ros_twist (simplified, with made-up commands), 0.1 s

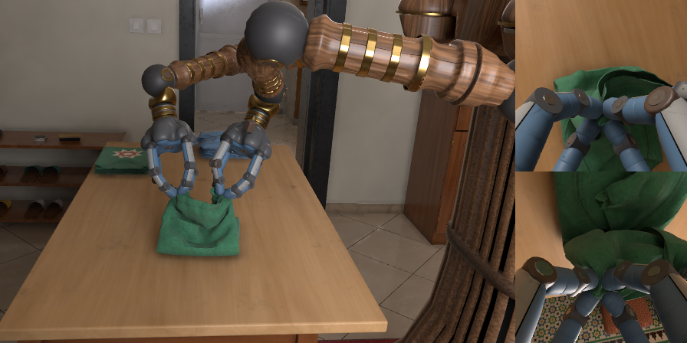R 700 -86 130, -19 52 -83, -66 56 50, 9, tips 0 -16 174, 14 -1 173, -1 13 174, -13 -2 173. L 589 -75 133, 39 46 -80, 70 42 58, 8, tips 0 15 174, 13 2 173, 0 -12 173, -13 0 172. Base. Camera 655 1064 584, -12 -94 -33, -99 10 5

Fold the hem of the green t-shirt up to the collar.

right_twist: {linear: {x: -0.007, y: -0.078, z: -0.027}, angular: {x: 0.16, y: -0.01, z: 0.00}}
right_gripper: {position: 0.000}
right_thumb: {thumb_x: 0.000, thumb_y: 0.000, thumb_z: 0.000}
right_index: {index_x: 0.000, index_y: 0.000, index_z: 0.000}
right_middle: {middle_x: 0.000, middle_y: 0.000, middle_z: 0.000}
right_ring: {ring_x: 0.000, ring_y: 0.000, ring_z: 0.000}
left_twist: {linear: {x: -0.008, y: -0.081, z: -0.033}, angular: {x: 0.17, y: -0.03, z: 0.01}}
left_gripper: {position: 0.000}
left_thumb: {thumb_x: 0.000, thumb_y: 0.000, thumb_z: 0.000}
left_index: {index_x: 0.000, index_y: 0.000, index_z: 0.000}
left_middle: {middle_x: 0.000, middle_y: 0.000, middle_z: 0.000}
left_ring: {ring_x: 0.000, ring_y: 0.000, ring_z: 0.000}
cmd_vel: {linear: {x: 0.000, y: 0.000}, angular: {z: 0.00}}
